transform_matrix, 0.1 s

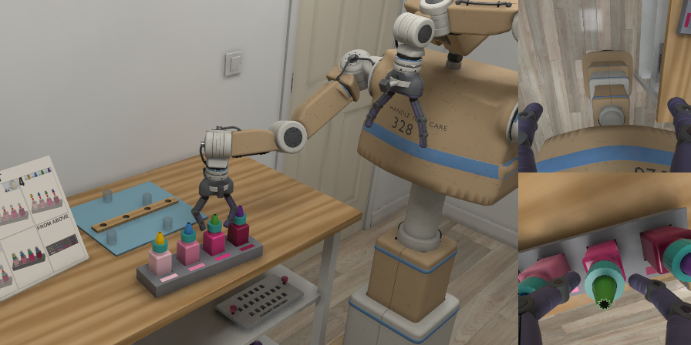R 493 -355 122, 0 0 -100, -92 40 0, 50, tips 0 -33 146, 0 33 147. L 283 20 469, 0 0 -100, 0 -100 0, 126, tips 0 75 146, 0 -74 147. Base. Camera 1457 680 973, -66 -61 -44, -70 71 7
right matrix: -0.402 -0.916 0.001 0.493 -0.916 0.402 -0.001 -0.355 0.001 -0.001 -1.000 0.122; gripper: 0.050; thumb: 0.000 -0.033 0.146; index: 0.000 0.033 0.147
left matrix: 1.000 0.000 -0.002 0.283 0.000 -1.000 0.002 0.020 -0.002 -0.002 -1.000 0.469; gripper: 0.126; thumb: 0.000 0.075 0.146; index: 0.000 -0.074 0.147
base: 0.000 0.000 0.000

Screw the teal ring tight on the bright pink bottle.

right matrix: -0.402 -0.915 -0.001 0.493 -0.915 0.402 0.000 -0.356 0.001 0.000 -1.000 0.122; gripper: 0.046; thumb: 0.000 -0.030 0.146; index: 0.000 0.030 0.147
